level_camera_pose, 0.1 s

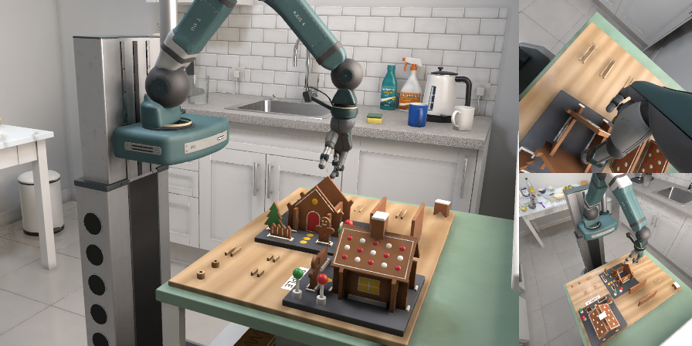R 176 347 1237, -33 80 -51, 42 60 68, 46, tips 15 1 125, 16 81 115, 6 42 77. Base. Camera 489, 1 28 96, 100 -2 0
R544587559467580449542560568046t500500500i500500500m500500500 B500500500

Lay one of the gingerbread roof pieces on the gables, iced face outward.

R544584559467580449542560568040t499508493i500501500m500501498
